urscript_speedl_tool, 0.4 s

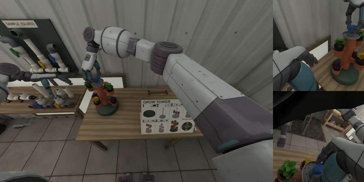R -283 419 485, 1 100 0, -43 1 -90, 28, tips 22 34 153, 30 82 154, 6 83 154. L -560 504 460, 38 90 -20, -47 0 -88, 119, tips 22 14 152, 30 -130 154, 6 -130 154. Base. Camera 786, 0 75 66, 100 0 0

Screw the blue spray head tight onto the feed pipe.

speedl(in_tool([-0.001, 0.003, 0.001, -0.01, 0.00, 1.74]), a=5) # right
rq_move(226) # right
set_thumb([0.000, 0.000, 0.000]) # right
set_index([0.000, 0.000, 0.000]) # right
set_middle([0.000, 0.000, 0.000]) # right
speedl(in_tool([0.000, 0.000, 0.000, 0.00, 0.00, 0.00]), a=5) # left
rq_move(0) # left
set_thumb([0.000, 0.000, 0.000]) # left
set_index([0.000, 0.000, 0.000]) # left
set_middle([0.000, 0.000, 0.000]) # left
set_base([0.000, 0.000, 0.000])
